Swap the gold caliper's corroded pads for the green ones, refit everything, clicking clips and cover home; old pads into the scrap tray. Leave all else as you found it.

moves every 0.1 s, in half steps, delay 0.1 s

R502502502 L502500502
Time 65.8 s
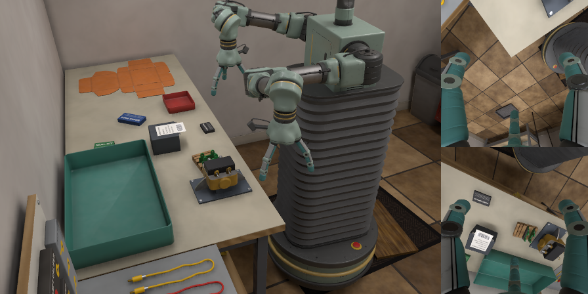C533 R506660603500600500522500403142t500418647i571541647m429541647e506612673 L540667485500600500477500597142t500582647i571459647m429459647e530633550

B501503501
B503512505
B507524511
B510536517
B513547522
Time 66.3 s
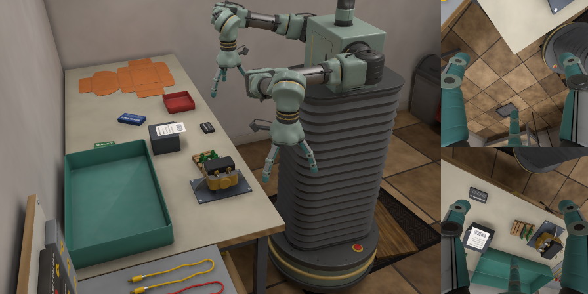C533 R506660594500600499525499403142t500418647i571541647m429541647e504612661 L543666477500600499475501597142t500582647i571459647m429459647e531634539

B515556525
B517562528
B518565529
B516566531
B516564529
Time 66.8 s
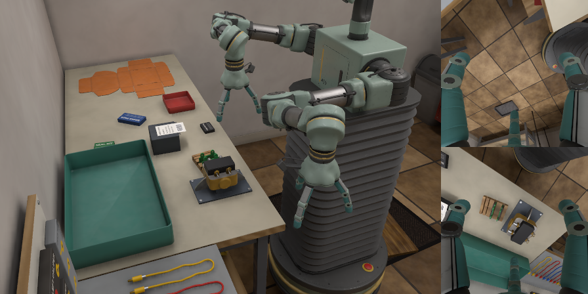C533 R510660546500600502534502406142t500418647i571541647m429541647e500612621 L558670433500600501466499594142t500582647i571459647m429459647e539633502

B516559526
B514550522
B512542519
B508532516
B505521510
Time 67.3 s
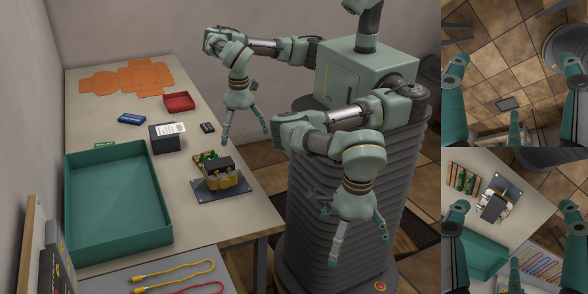C533 R514660517500600500541500409142t500418647i571541647m429541647e500611589 L571668408500600500459500591142t500582647i571459647m429459647e547631472

hold
hold
hold
hold
hold
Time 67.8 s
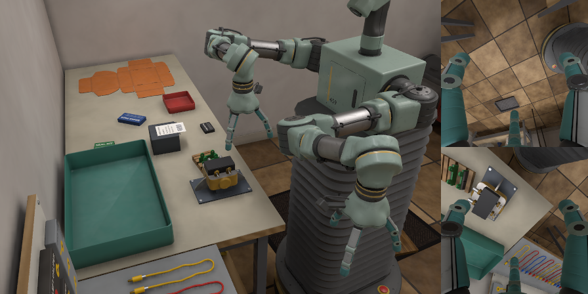C533 R514660516500600500541499409142t500418647i571541647m429541647e500611586 L571667407500600500458500591142t500582647i571459647m429459647e548631470

hold
hold
R502500505
hold
hold
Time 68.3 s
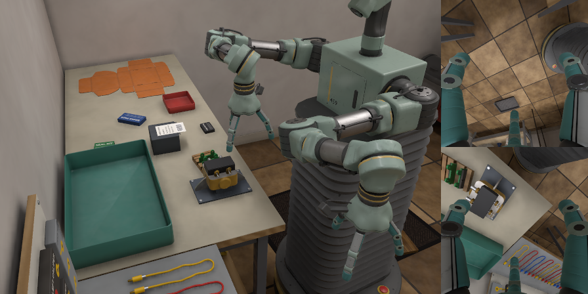C533 R515660514500600500542500409142t500418647i571541647m429541647e500611585 L572668405500600500458500591142t500582647i571459647m429459647e548631469

L503498503
hold
hold
R503500503 L502500505 E496500
E478500
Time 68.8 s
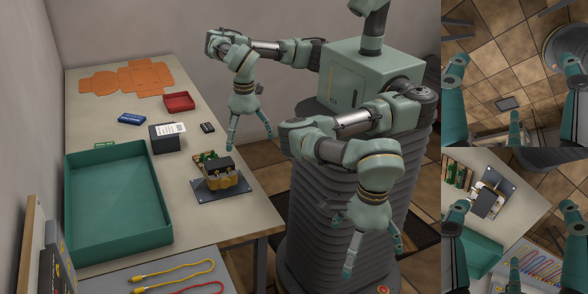C533 R515660514500600500542500409142t500418647i571541647m429541647e500611585 L572668405500600500458500591142t500582647i571459647m429459647e548631469

R501500507 E453499
E436499
E439499
hold
hold
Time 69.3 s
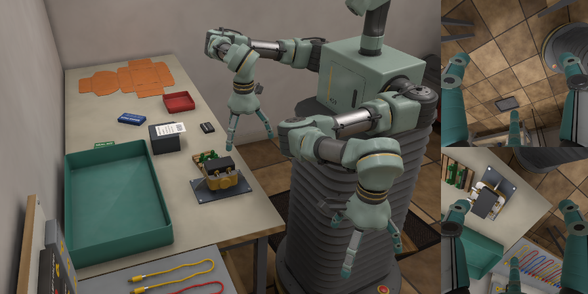C533 R514660514500600500542500409142t500418647i571541647m429541647e500611586 L572668406500600500458500591142t500582647i571459647m429459647e548631470

hold
hold
hold
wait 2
R496506503500476500500t500507500i494496500m506496500
R488512503500450500500t500512500i490494500m510494500
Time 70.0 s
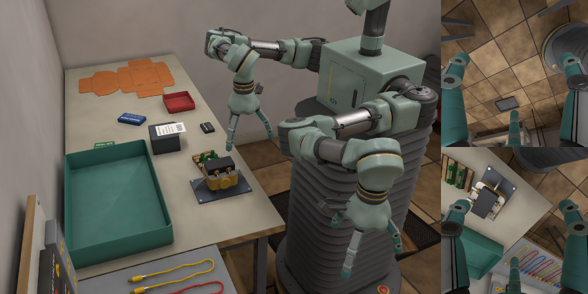C533 R514660514500600500543500410142t500420647i569540647m431540647e500611586 L572668406500600500458500591142t500582647i571459647m429459647e548631470

R477520503500418500500t500511500i490494500m510494500
R470526502500396500500t500509499i491495499m509495499
R465530504498382500500t500506500i491495500m509495500
R463530504498374500500t500505500i490495500m510495500
R463530504498370500500t500506500i490494500m510494500
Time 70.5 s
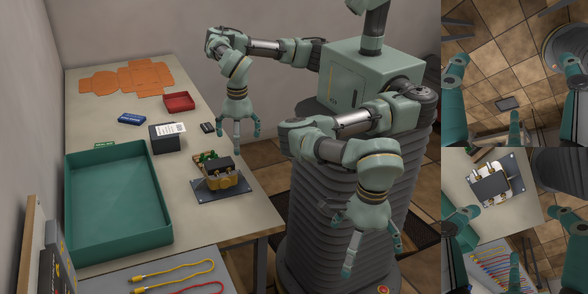C533 R508665514500600500591500458109t500435647i553531647m447531647e500610588 L572668406500600500458500591142t500582647i571459647m429459647e548631470

R463530504500368502500t500507500i490494500m510494500
R463530504500368502500t500508500i490494500m510494500
R463530504500368502500t500508500i490494500m510494500
R461530503500368500500t500508500i496498500m504498500
R461532503500368500500t500508500i496498500m504498500
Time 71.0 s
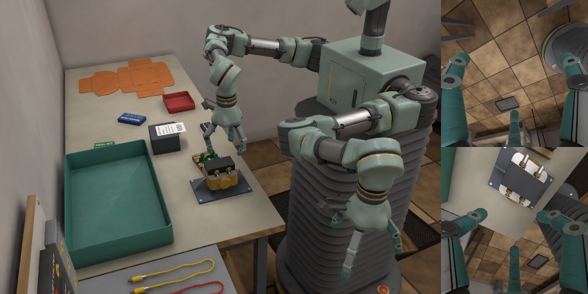C533 R500671514500600500588500547080t500447647i539523647m461523647e500609588 L572668406500600500458500591142t500582647i571459647m429459647e548631470

R461532503500368500500t500508500
R463532504498368500500t500503500i494496499m506496499
R465530504498374500500t500517497i477486493m523486493
R467528504498380500500t500503499i497498499m503498499
R471524503500396502500t500501500i506504501m494504501
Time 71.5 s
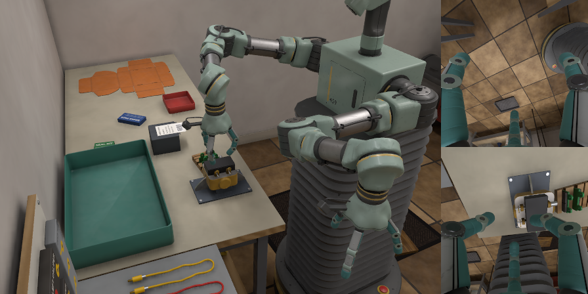C533 R492677514500600500519500598048t500462645i525514644m475514644e500609588 L572668406500600500458500591142t500582647i571459647m429459647e548631470

R477520503500412502500
R482514502500434502500t500498501
R487512505500450500500
R493508505500470500500
hold
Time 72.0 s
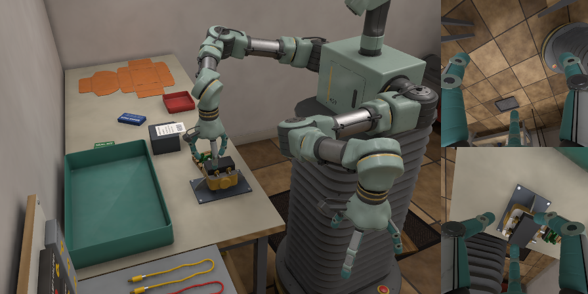C533 R488680514500600500471500596070t500457647i537521646m463521646e500610587 L572668406500600500458500591142t500582647i571459647m429459647e548631470

hold
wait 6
R503500506
R503500508
hold
R503500506
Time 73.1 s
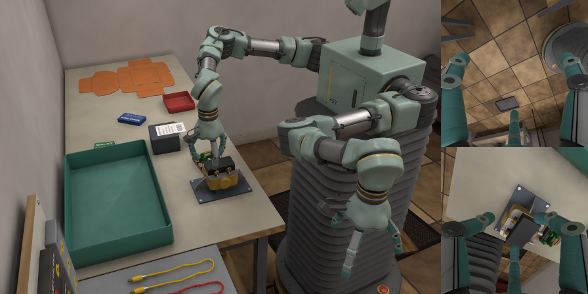C533 R488680514500600500470500595070t500457647i537521646m463521646e500610587 L572668406500600500458500591142t500582647i571459647m429459647e548631470

hold
hold
R515518508504500502500t500507500i494497500m506497500
R527534513508500503500t500512500i490494500m510494500
R532544516512500503500t500512500i490494500m510494500
R528538515510500503500t500512500i490494500m510494500
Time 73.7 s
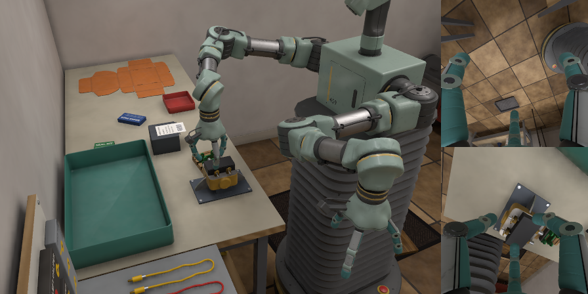C533 R490683515499600503470497595055t500465647i531518646m469518646e500611586 L572668406500600500458500591142t500582647i571459647m429459647e548631470

R519524510t500512500i490494500m510494500
Rt500512500i490494500m510494500
R504504504502500500500i490494500m510494500
Rt500506500i496497500m504497500
Ri496497500m504497500
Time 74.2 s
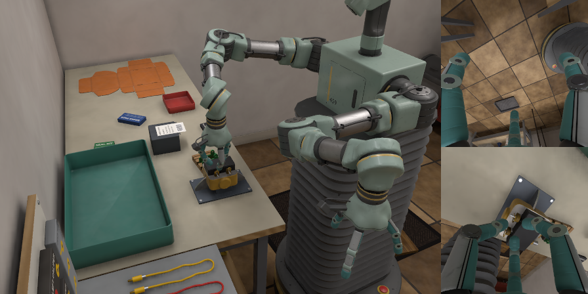C533 R493687517498600506470493595022t500482647i517510647m483510647e500612585 L572668406500600500458500591142t500582647i571459647m429459647e548631470

Rt500508497i491495496m509495496
Rt500501500i498499500m502499500
hold
hold
Ri501501501
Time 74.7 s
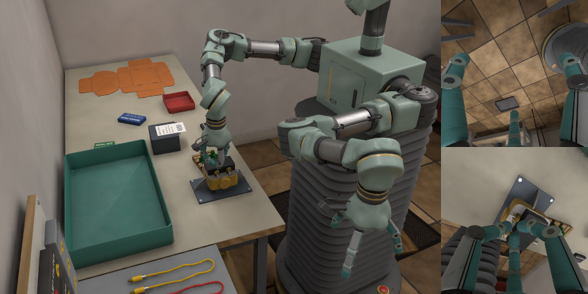C533 R493687517498600507470493595015t500485647i514508647m486508647e500612585 L572668406500600500458500591142t500582647i571459647m429459647e548631470

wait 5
R504518504
R502534504
R502546504
R502542502
R502530502
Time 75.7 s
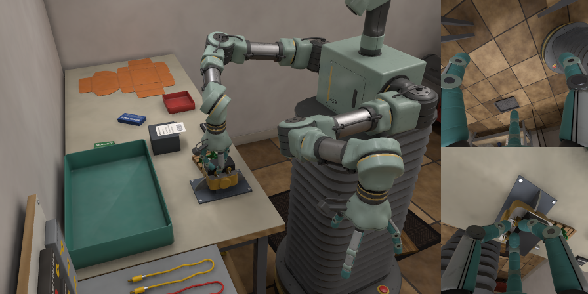C533 R493693517498600507470493595015t500485647i514508647m486508647e500616584 L572668406500600500458500591142t500582647i571459647m429459647e548631470

hold
hold
hold
hold
R501500506t500505500i495497500m504498500
R499500508
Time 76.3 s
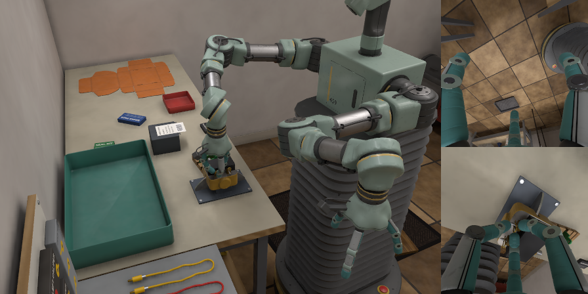C533 R493695516498600507470493595014t500486647i513507647m487507647e499617584 L572668406500600500458500591142t500582647i571459647m429459647e548631470

Rt500506500i495497500m505498500
Rt500506500i499500500m505497500
Rt500506500m505497500
Rt500503498i494496497m504497497
Rt500508494i487492492m511493492
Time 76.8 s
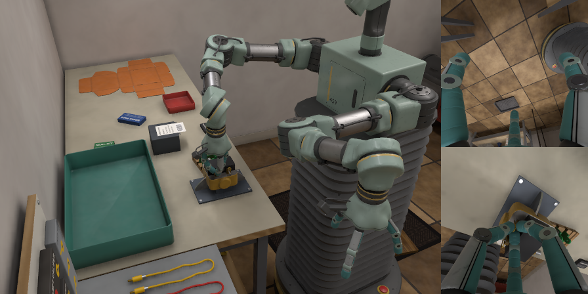C533 R492695517498600507470493595004t500492648i510506647m491506648e499617584 L572668406500600500458500591142t500582647i571459647m429459647e548631470

R501500506t500512491i481488487m517490487
R501494506t500512493i485490490m513492491
R504486504t500510495i490492494m508494495
R504478504
R503476504
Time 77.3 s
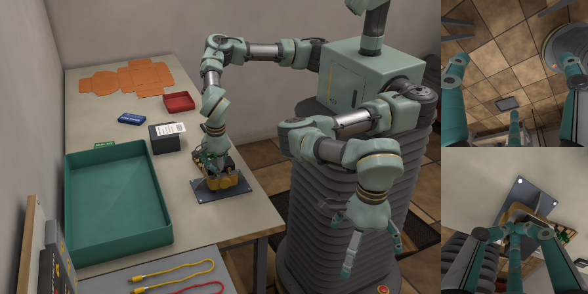C533 R492693517498600507470493595000t500491646i506505646m494505645e500616585 L572668406500600500458500591142t500582647i571459647m429459647e548631470

R504472504i490492493
R504472504
R504472504
R502474504
R502482504i491491493m507493495
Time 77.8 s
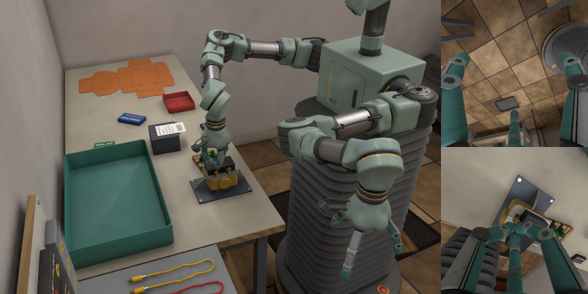C533 R493688517498600507470493595000t500491646i506505646m494505645e500612585 L572668406500600500458500591142t500582647i571459647m429459647e548631470

hold
hold
hold
R492500529498498500500
R483502558
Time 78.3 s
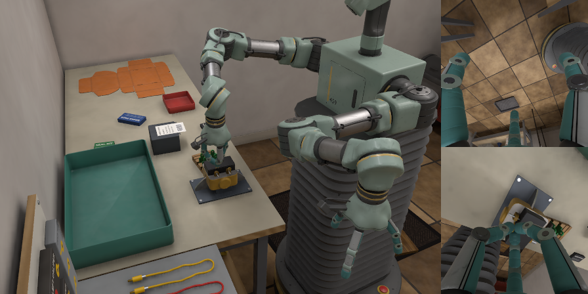C533 R492686517498600507470493595000t500491646i506504646m494504645e500611586 L572668406500600500458500591142t500582647i571459647m429459647e548631470

R468502597496496498500
R459502622496494496500
R453502637495492493500t500511494i492490494m506493496
R453502641497492494500
R453502643497492494500
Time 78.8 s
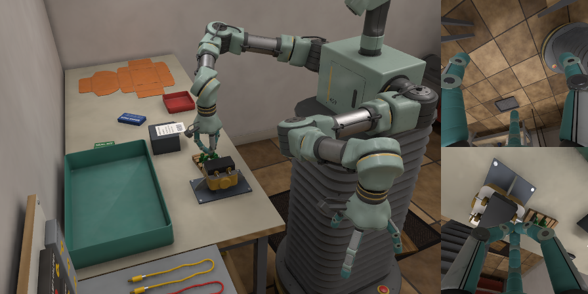C533 R484687540501600504466497594000t500491646i507504646m494504645e500612609 L572668406500600500458500591142t500582647i571459647m429459647e548631470

R453504641497492494500
R453516639497492494500
R456534630496494496500
R466562603497496496500
R478584570498496498500t500512493m505493495
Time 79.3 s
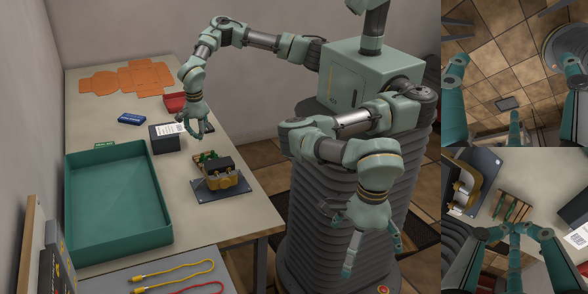C533 R475691566504600501461501592000t500491646i507504646m494504645e504616631 L572668406500600500458500591142t500582647i571459647m429459647e548631469

R489592539
R496582520
R499566510
R501548506
R502530504m504493497
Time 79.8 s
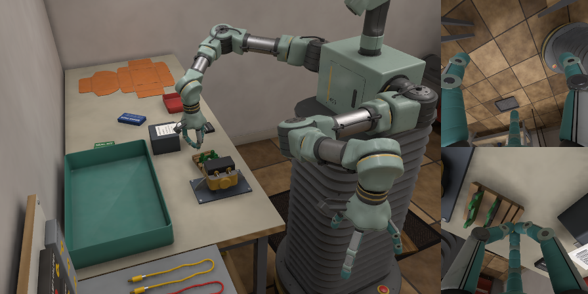C533 R473706571505600501460501592000t500491646i507504646m494504645e504624632 L572668406500600500458500591142t500582647i571459647m429459647e548631469

hold
R502506502
hold
hold
Rt500513493i493490494
hold
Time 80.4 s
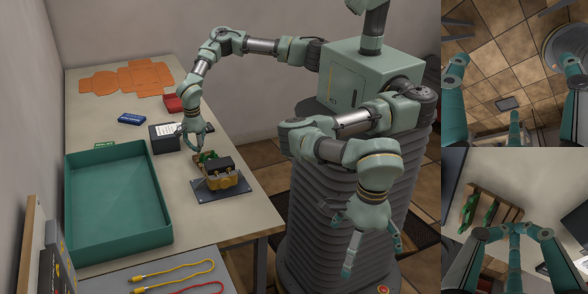C533 R473708571505600501460501592000t500491646i507504646m493504645e503625632 L572668406500600500458500591142t500582647i571459647m429459647e548631469

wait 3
R504500504497500506500
R505502505495498509500
R505502505495498509500
Rm503492497
R504502504
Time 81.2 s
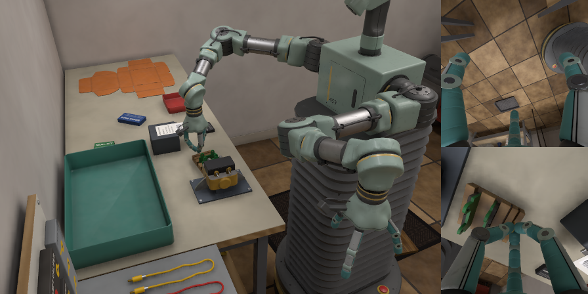C533 R474709571501600499459501591000t500491646i507504646m493504645e504626634 L572668406500600500458500591142t500582647i571459647m429459647e548631469

R502504502
R502506502
R502508502
R502510504
R502514504
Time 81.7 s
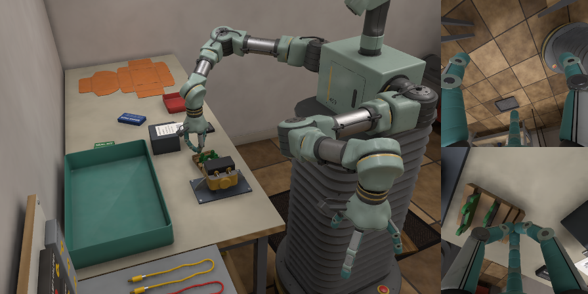C533 R474710571501600499459501591000t500491646i506504646m493504646e504626634 L572668406500600500458500591142t500582647i571459647m429459647e548631469

hold
hold
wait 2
R504506504
R504512504
R502518504
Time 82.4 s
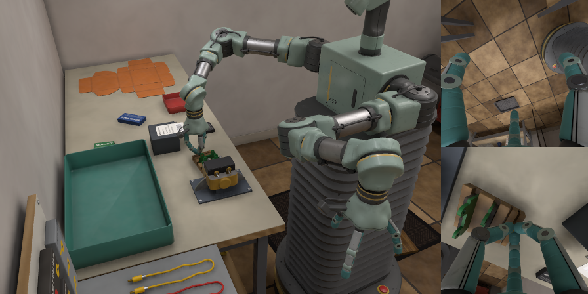C533 R474711571501600499459501591000t500491646i506504646m493504646e504627634 L572668406500600500458500591142t500582647i571459647m429459647e548631469

R502518502
hold
R502506502
Ri493489493m504492496
Rt501514492i491488492m506491495
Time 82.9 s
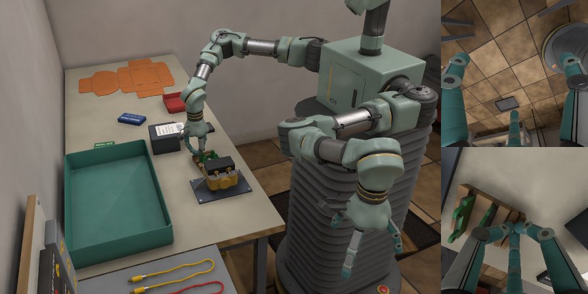C533 R474713571500600499459501591000t500491646i506504646m493504646e504628634 L572668406500600500458500591142t500582647i571459647m429459647e548631469

Rt501515491i489487491m507489494
Rt501516491i489486490m508489493
Rt500508496i494493496m504494497
R502500504t500499500i500500501m499500500
Rt500498500i501501500m498501500
R502500504t500497500i503501500m497501500
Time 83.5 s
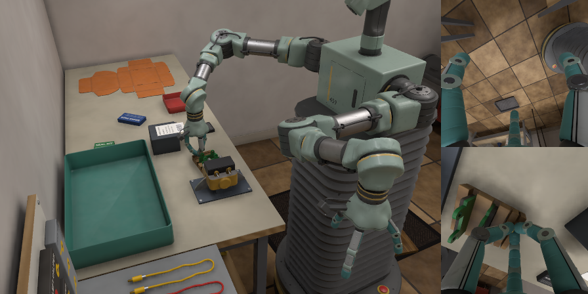C533 R474713571501600499459502591002t500490647i507504646m493504646e504628634 L572668406500600500458500591142t500582647i571459647m429459647e548631469

Rt500497500i504502500m497502500
R504498502t500495500i506503500m495503500
R504486502t500495500i506503500
R504462502m496502501
R502438502t500499500m498501501
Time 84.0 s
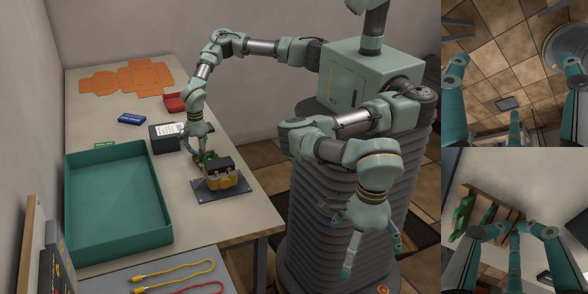C533 R474712571501600499459501591014t500484646i513508646m488507646e504627634 L572668406500600500458500591142t500582647i571459647m429459647e548631469

R504418500
R509406489
R519398472502502500500
R535406446502504500500
R550428419504506500500
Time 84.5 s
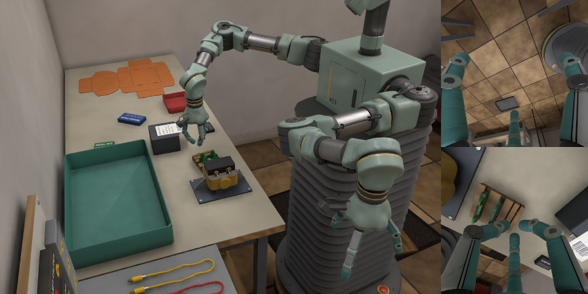C533 R475695568500600499459501591017t500483646i514508646m486508646e505618634 L572668406500600500458500591142t500582647i571459647m429459647e548631469

R560456400506508501500
R568480389506508503500
R570494383506508503500
R572500384504508502500
R570500385504508500500
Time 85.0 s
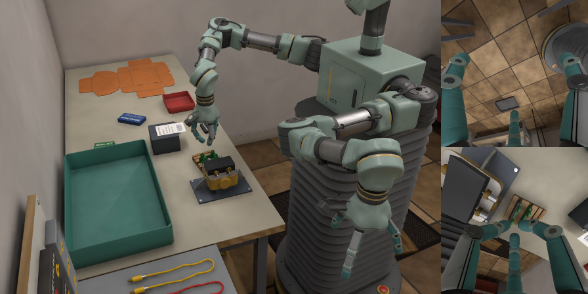C533 R487687547499600503464497593017t500483646i514508646m486508646e500613615 L572668406500600500458500591142t500582647i571459647m429459647e548631469

R568500389504508500500
R562500399504506500500
R555500414504506502500
R544500433
R532500451
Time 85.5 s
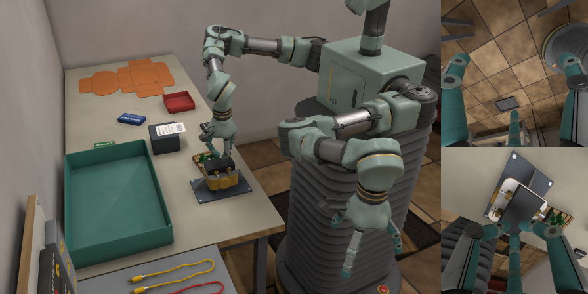C533 R500687525498600506469494595017t500483646i514508646m486508646e499612593 L572668406500600500458500591142t500582647i571459647m429459647e548631470

R522500470500502500500
hold
hold
hold
R502500502
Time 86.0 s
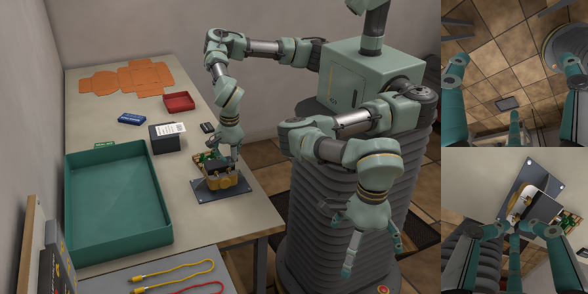C533 R503687520498600507470493595017t500483646i514508646m486508646e500612588 L572668406500600500458500591142t500582647i571459647m429459647e548631470

hold
R502504502i501500500
R502518502t500504499i496497498m505497498
R500534502t500501500i499499500m500499500
R500542502t500504498i495497498m506497497
R500542504t500499501i501501501m498501501
R502528504
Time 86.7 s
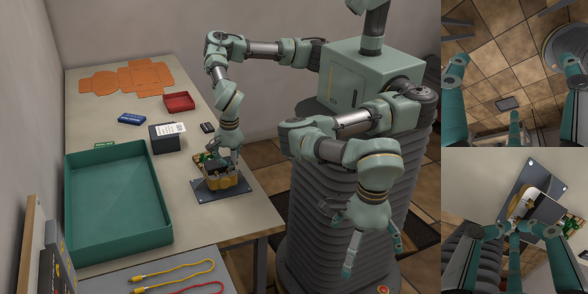C533 R503692519498600507470493595010t500487645i511506645m490506645e499616587 L572668406500600500458500591142t500582647i571459647m429459647e548631470

hold
hold
hold
hold
R499500506t500505500i497498501m504498500
R499500508
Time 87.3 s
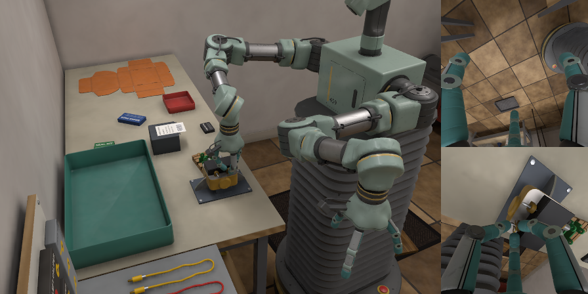C533 R503695519498600507470493595015t500485647i513508646m487508646e499617587 L572668406500600500458500591142t500582647i571459647m429459647e548631470

Rt500506500i496498500m504498500
Rt500506500i495497500m500500499
Rt500505500i495497500m499500500
Rt500502499i499499499m502499499
Rt500506496i493495495m509495496
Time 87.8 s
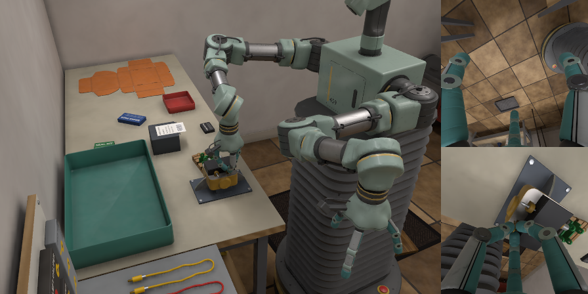C533 R502695520498600506470493595005t500492648i509506648m489507647e499617588 L572668406500600500458500591142t500582647i571459647m429459647e548631470

Rt500511493i486491490m516491491
R502494504t500514492i483489488m518489489
R503486504t500514492m513490491
R503478504m511490492
R503476504m510490492
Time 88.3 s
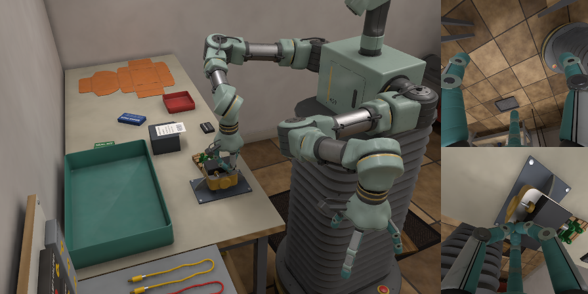C533 R502693520498600506470493595000t500493646i507505646m495505645e499616588 L572668406500600500458500591142t500582647i571459647m429459647e548631470

R502474504
R502472504
R502470504
R502474504
R502482504
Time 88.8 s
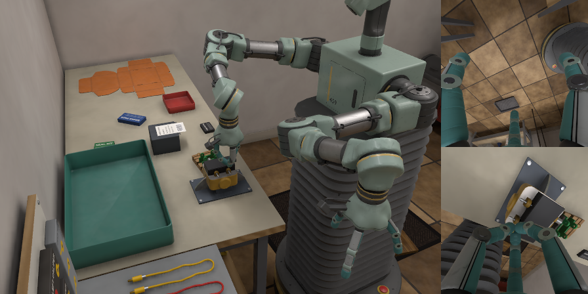C533 R502688520498600506470493595000t500493646i507505646m495505645e500612588 L572668406500600500458500591142t500582647i571459647m429459647e548631470

Ri485488489m509489493
hold
hold
hold
R495502526498498500500
